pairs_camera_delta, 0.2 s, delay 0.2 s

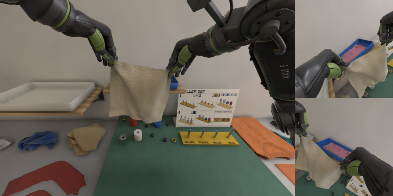R 76 -82 333, -36 63 69, -13 -76 63, 0, tips 14 46 124, 22 52 126, 5 52 126, -12 47 122, -28 49 110. L -110 -111 319, 19 66 73, -24 75 -62, 0, tips 14 -52 121, 23 -52 126, 3 -48 126, -13 -47 122, -27 -49 109. Base. Head 0 32. Camera 612, 0 -85 -52

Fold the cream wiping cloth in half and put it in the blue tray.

R: position x=+0 y=-54 z=-12 rotation rx=+5.5 ry=+7.3 rz=-5.8 thumb thumb_x=+7 thumb_y=+42 thumb_z=-28 index index_x=-4 index_y=-28 index_z=-14 middle middle_x=+0 middle_y=-15 middle_z=-8 ring ring_x=+0 ring_y=+0 ring_z=+0 little little_x=+0 little_y=+1 little_z=+0 | L: position x=-13 y=-29 z=-1 rotation rx=+5.1 ry=-2.6 rz=-5.3 thumb thumb_x=+7 thumb_y=-32 thumb_z=-23 index index_x=-6 index_y=+29 index_z=-15 middle middle_x=+3 middle_y=+14 middle_z=-8 ring ring_x=+0 ring_y=-1 ring_z=+0 little little_x=+0 little_y=-1 little_z=+0 | base forward=+0 left=+0 turn_left=+0.0 | head pan=+0.2 tilt=+0.0
